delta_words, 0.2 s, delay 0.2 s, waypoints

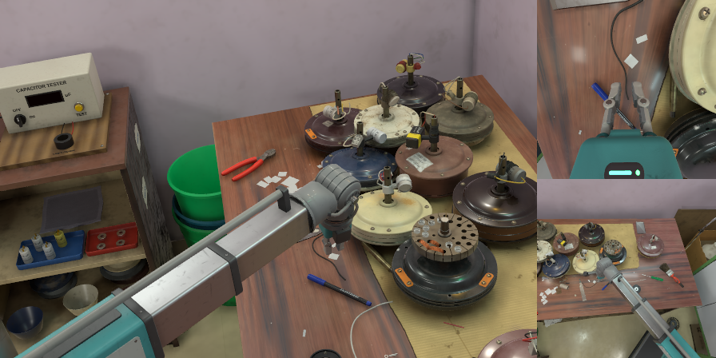R 11 994 1120, -8 97 24, 94 0 34, 15. Camera 1811, -7 58 81, 99 13 0

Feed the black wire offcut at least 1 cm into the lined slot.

R down 2 near 1 tipaway 0
